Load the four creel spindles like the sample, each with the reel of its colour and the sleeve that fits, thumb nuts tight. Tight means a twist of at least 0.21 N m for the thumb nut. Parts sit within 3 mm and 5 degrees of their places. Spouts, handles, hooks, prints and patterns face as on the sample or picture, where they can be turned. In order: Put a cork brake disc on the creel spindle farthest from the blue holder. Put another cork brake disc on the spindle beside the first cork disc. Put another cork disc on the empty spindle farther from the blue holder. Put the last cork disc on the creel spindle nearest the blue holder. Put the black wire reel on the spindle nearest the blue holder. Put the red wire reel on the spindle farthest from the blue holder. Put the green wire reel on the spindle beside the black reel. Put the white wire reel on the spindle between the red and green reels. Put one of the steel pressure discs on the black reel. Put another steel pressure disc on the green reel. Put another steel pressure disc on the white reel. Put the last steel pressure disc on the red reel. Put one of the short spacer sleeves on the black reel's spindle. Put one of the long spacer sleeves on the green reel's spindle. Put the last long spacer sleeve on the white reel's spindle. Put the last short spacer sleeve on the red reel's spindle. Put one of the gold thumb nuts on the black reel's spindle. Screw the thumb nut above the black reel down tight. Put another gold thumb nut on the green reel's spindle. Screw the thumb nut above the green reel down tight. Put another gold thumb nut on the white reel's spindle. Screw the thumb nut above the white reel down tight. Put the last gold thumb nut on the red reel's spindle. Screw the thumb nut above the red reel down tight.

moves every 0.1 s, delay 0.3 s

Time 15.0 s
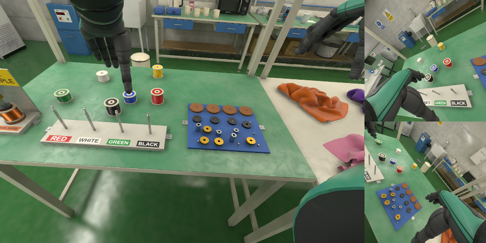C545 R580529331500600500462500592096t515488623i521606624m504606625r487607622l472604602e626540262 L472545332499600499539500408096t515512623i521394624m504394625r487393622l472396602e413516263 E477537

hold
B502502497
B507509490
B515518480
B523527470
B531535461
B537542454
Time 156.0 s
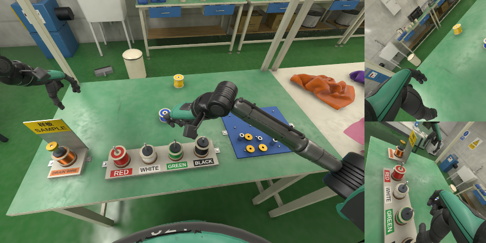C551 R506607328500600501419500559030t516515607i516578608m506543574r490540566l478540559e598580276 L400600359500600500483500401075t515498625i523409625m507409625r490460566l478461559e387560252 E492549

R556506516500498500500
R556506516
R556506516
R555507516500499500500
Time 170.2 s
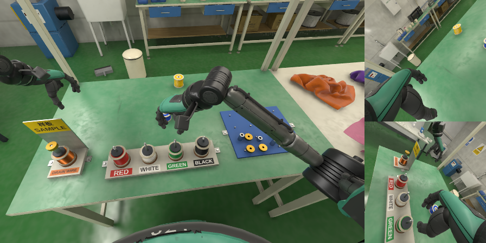C551 R499598326500600501415500552038t515521624i523573625m506576625r490540566l478539560e590582279 L400600359500600500483500401075t515498625i523409625m507409625r490460566l478461559e387560252 E492549

R558513512500495500500t500502500i500498500m500498500
R558514511500495500500t500501500i501500500m500499500r500500501
R558514511500494499500t500501500
R558514511500494499500i500501500
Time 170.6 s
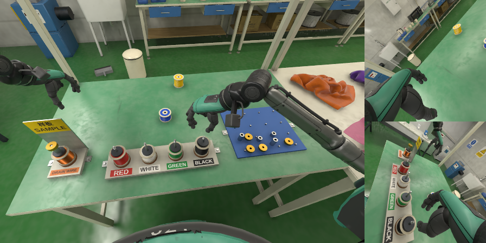C551 R523603330499600500411500545034t515522624i523571625m506572625r490540566l479539559e608575269 L400600359500600500483500401075t515498625i523409625m507409625r490460566l478461559e387560252 E492549

R558514512500495500500
R557515511500495500500
R557515511500495500500
R557515511500495499500
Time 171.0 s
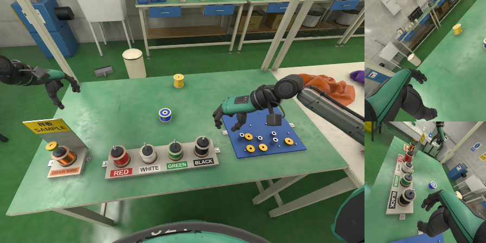C551 R549609335500600500407500537033t515523624i524571626m506571625r490540567l479539560e620563259 L400600359500600500483500401075t515498625i523409625m507409625r490460566l478461559e387560252 E492549

R558516511500495499500
R557517511500495499500
R556519510500496500500
R552521510500496500500
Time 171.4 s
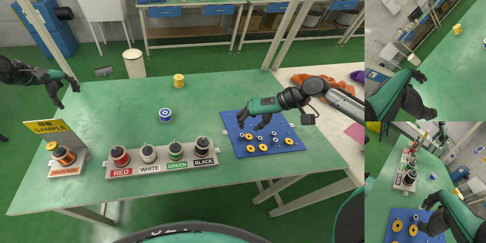C551 R569614339499600500405499532033t515523624i524571626m506571625r490540567l479539560e623560256 L400600359500600500483500401075t515498625i523409625m507409625r490460566l478461559e387560252 E492549

R547524509500497499500
R532527507500497499500
R517528504
R505523501
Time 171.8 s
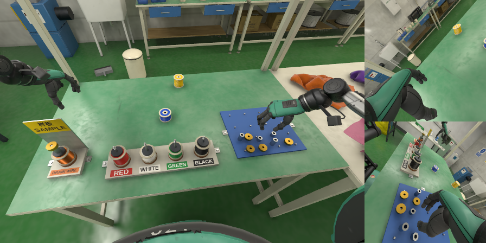C551 R591622343499600500404499526033t515523624i524571626m506571625r490540567l479539560e621562258 L400600359499600500483500401075t515498625i523409625m507409625r490460566l478461559e387560252 E492549

R501516500
hold
R500502500
R500500500
